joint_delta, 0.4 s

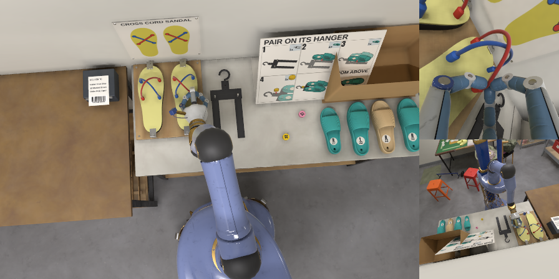R joints 8 59 6 118 10 -65 54, 649 -68 827, 90 -20 -38, -1 -89 46, 4, tips 0 -12 133, 8 6 131, -7 5 132. Torso joints 538. Base. Camera 230 20 2160, 16 -6 -98, -37 -93 -1

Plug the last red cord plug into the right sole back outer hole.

R500517498491500496499496t500506497i495495496m505496496 B500500500
